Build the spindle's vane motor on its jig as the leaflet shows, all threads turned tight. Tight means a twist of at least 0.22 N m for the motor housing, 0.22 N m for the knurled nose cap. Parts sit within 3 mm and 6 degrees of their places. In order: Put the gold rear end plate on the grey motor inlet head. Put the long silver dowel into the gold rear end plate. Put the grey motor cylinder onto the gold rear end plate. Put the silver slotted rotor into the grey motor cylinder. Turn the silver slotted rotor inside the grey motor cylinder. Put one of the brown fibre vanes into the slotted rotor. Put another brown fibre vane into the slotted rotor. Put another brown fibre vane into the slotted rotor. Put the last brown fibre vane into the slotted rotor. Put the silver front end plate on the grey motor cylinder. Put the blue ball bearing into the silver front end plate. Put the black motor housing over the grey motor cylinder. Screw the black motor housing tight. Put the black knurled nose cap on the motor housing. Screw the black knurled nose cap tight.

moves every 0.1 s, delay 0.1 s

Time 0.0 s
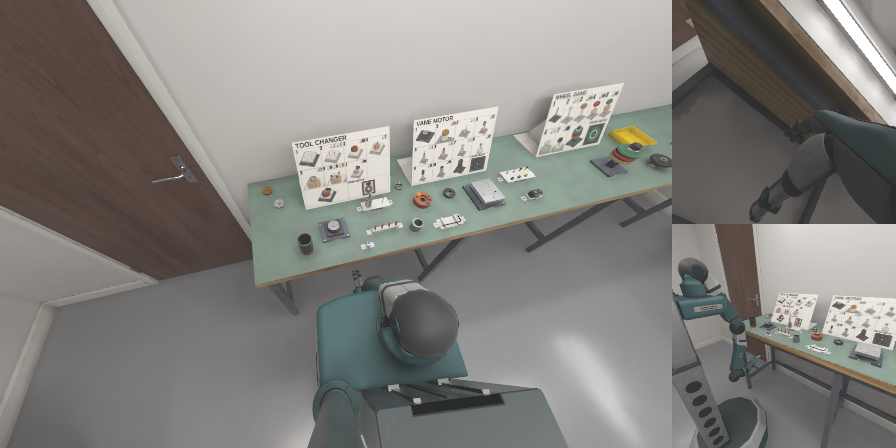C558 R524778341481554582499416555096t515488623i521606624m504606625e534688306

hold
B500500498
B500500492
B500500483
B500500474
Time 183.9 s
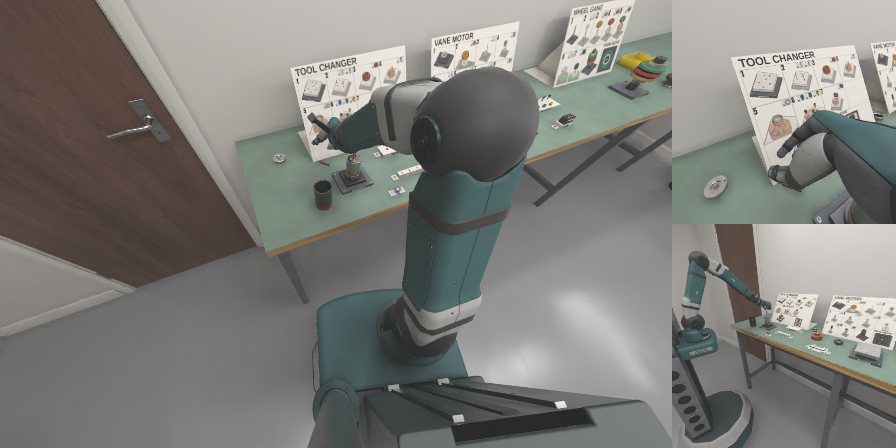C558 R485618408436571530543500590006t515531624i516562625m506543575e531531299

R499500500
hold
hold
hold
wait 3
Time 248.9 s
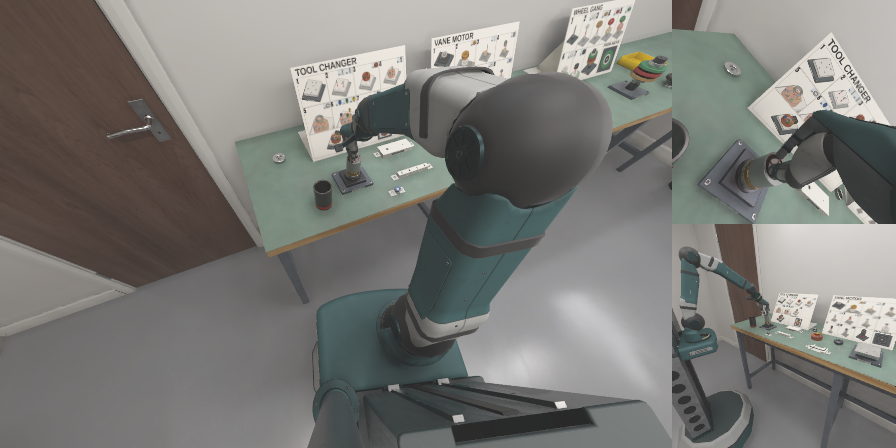C558 R513622394511599504465500594004t515533624i516560625m507544568e536528290

R500491500t500481500i499518500m499498506
R500483500t500481500i500518500m499499506
R500478500i500512500m500501503
R500478500t500495500
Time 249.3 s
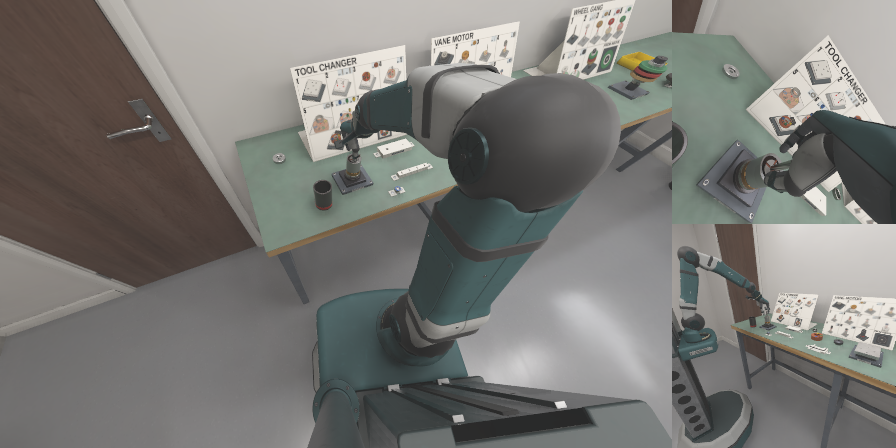C558 R513619394511599504465500594025t515518624i515576625m506542574e536527288

R500486500m500501500
hold
hold
R500500500
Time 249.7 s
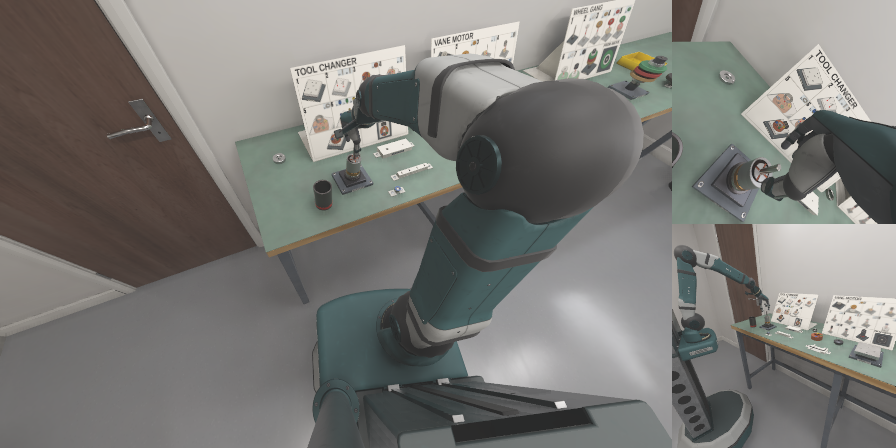C558 R513613394511599504465500594033t515513624i515580625m506543575e537527286

hold
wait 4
R503503502498508505500t500494500i500507500
R505506503497517511500
R506508503497521514500i500505500
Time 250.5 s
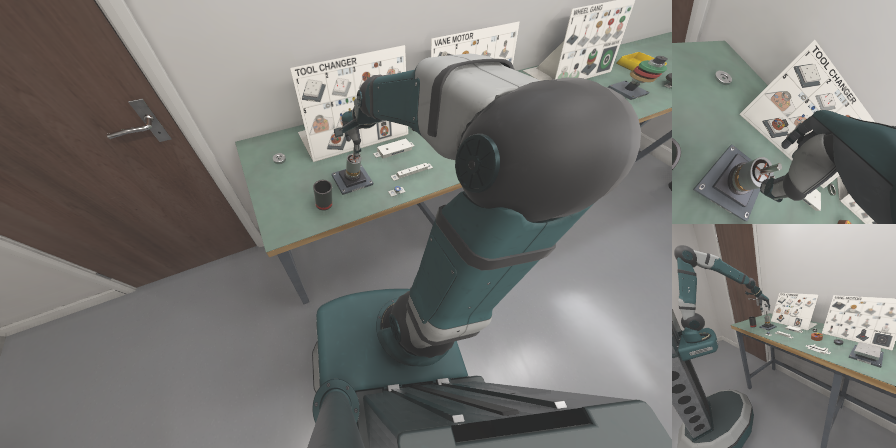C558 R514614395504600501477500597040t515509624i515585625m506543575e537527287

R506508502498521514500
R506508502499521514500
R506508503500521514500
R506509502501520514500
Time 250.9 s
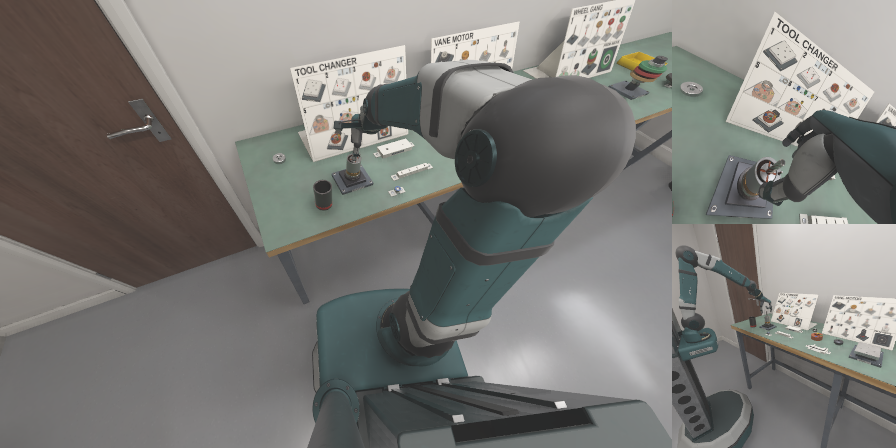C558 R515618396483599501507500600042t515508624i515587625m506543575e537527288

R506510501502519514500
R505514500502515511500
R504517500502510508500
R502519501
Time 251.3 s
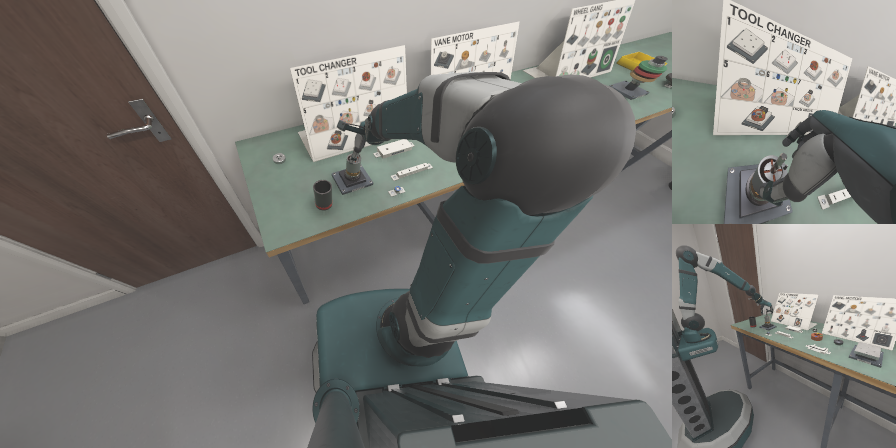C558 R516622396469595508527500596042t515507624i515587625m506543575e537527288

R501518500501502501500t500506500i500495500
R501512500
R501505500500500500500t500506500i500495500
Rt500499500i500495500
